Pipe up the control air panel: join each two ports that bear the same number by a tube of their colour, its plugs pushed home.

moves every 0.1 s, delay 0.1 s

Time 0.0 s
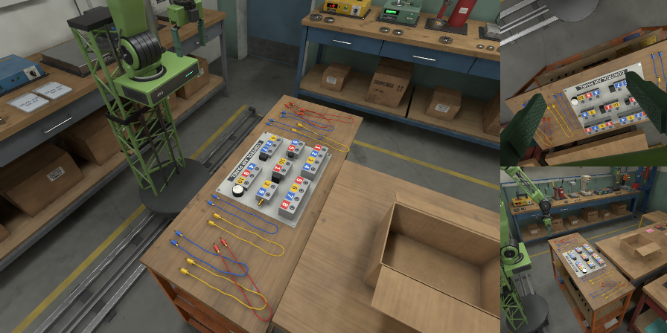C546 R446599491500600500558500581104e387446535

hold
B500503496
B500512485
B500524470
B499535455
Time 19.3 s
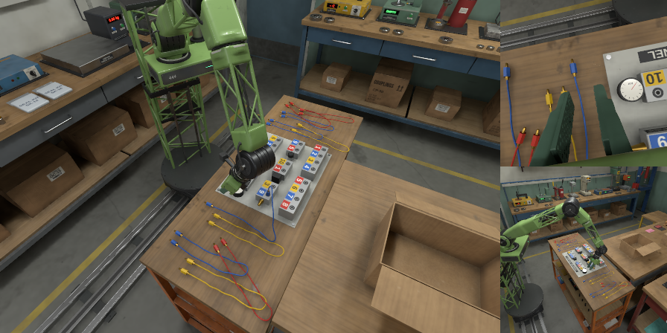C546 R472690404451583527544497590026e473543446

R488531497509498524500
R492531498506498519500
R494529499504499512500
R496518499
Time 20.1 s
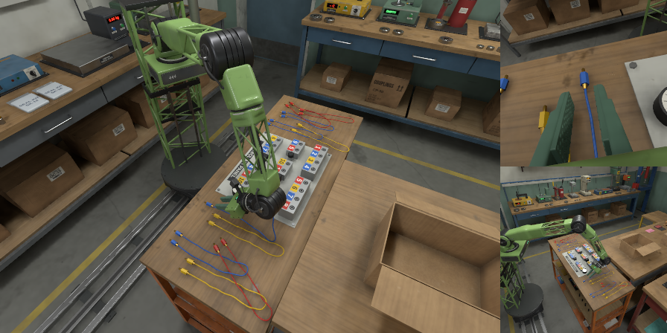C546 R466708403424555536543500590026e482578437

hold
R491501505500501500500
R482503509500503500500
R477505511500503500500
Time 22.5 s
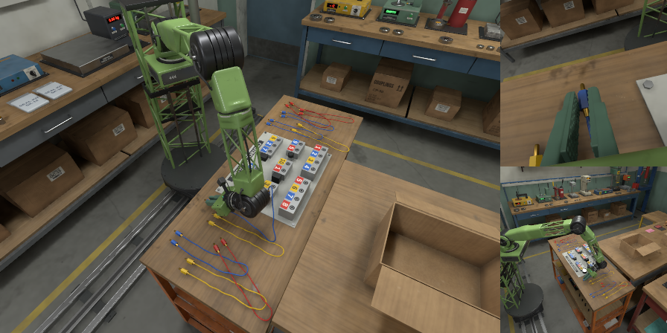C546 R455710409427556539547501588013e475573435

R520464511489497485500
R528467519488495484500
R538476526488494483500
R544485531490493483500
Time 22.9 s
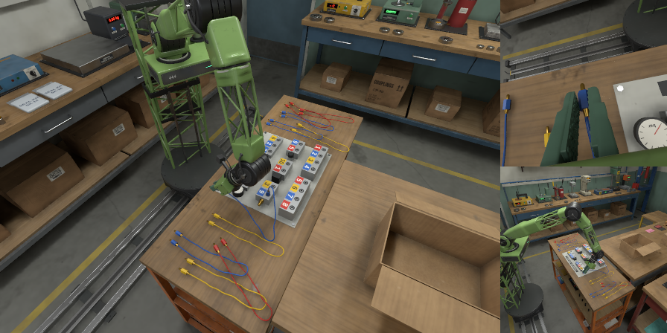C546 R463695414439575525543505590013e475545446

R546492532491493482500
R547496533492493482500
R547497534492494482500
R548499534493494482500
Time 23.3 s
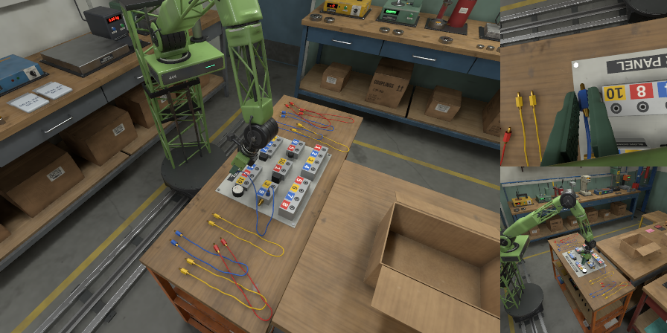C546 R482690428459591507535508593013e482527462

R549499535494494482500
R549499535494495481500
R549501535495495481500
R549501535495495481500
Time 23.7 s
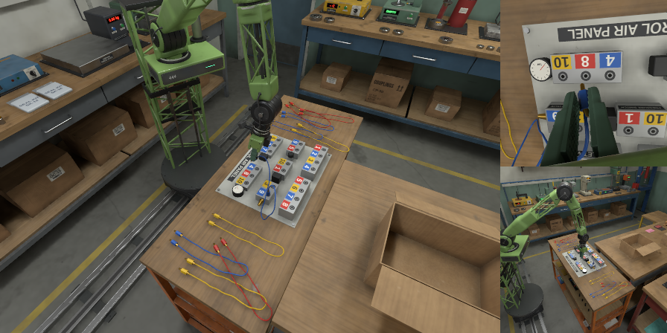C546 R503689444485599495529509595013e489517475

R549502536496495481500
R549503537497495481500
R548504537497496481500
R547506538498497481500
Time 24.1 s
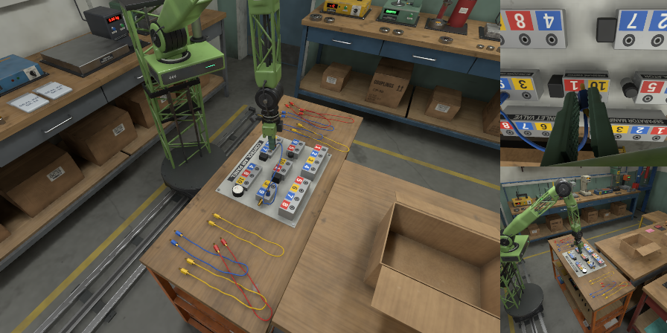C546 R524689460513599489524507597013e497514485

R548507537499496481500
R548510537499496482500
R545513535500497483500
R540518532500498485500
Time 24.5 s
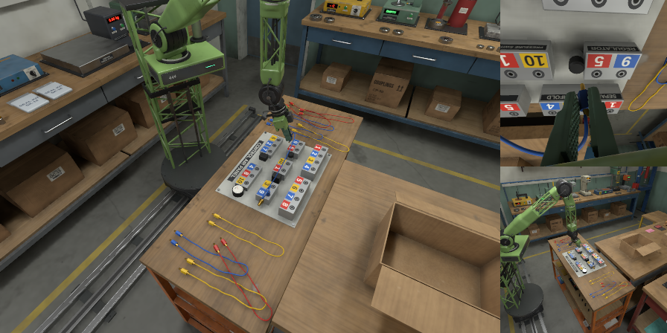C546 R544692477540591489521503598013e509519493

R529523523501498490500
R518526514500499495500
R508520506
hold
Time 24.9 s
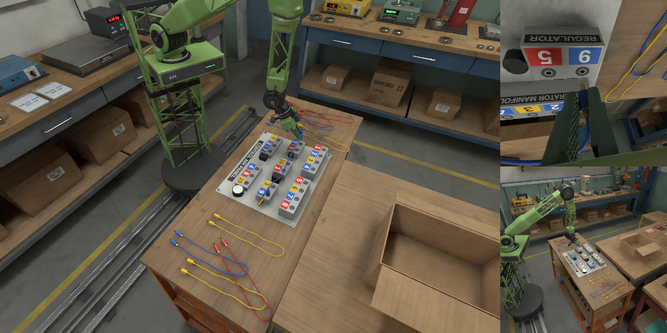C546 R557700487553584490519500598013e521532495

hold
R499501500
hold
hold
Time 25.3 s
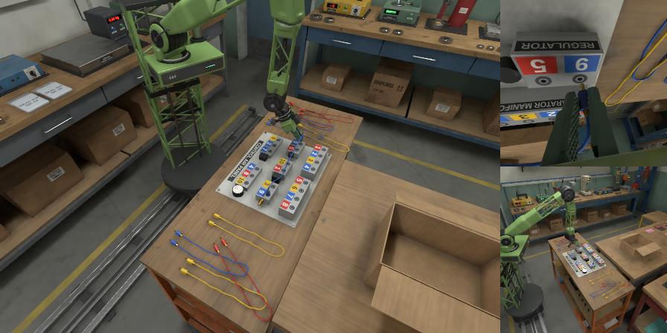C546 R558703488554584490519500598013e522534495

hold
R500500499
R501502498
R501504498500500501500
R501506499
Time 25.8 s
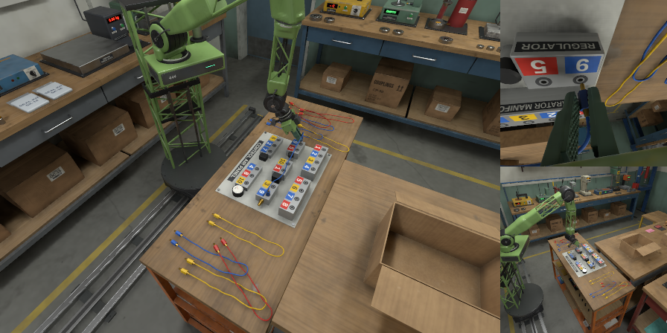C546 R558703488554584490519500598013e523534495

R500505499
R500505499
R500506500
R500506500
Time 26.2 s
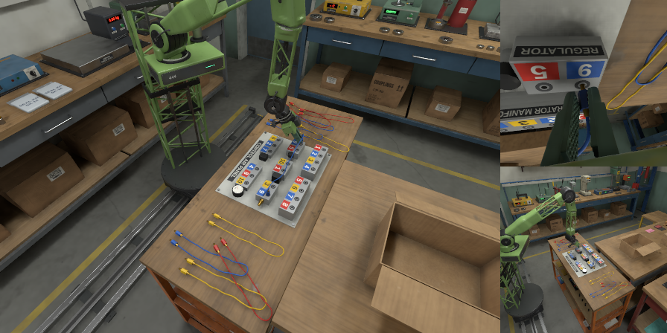C546 R558705487553584490519500598013e523537494

R500508500
R500508500
R500509500
R500512500
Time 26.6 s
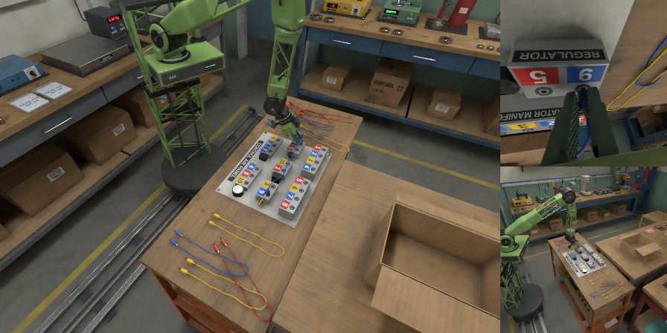C546 R558707487554584490519500598013e524538494

R500513500
R500512500
R500501500500500501500
hold
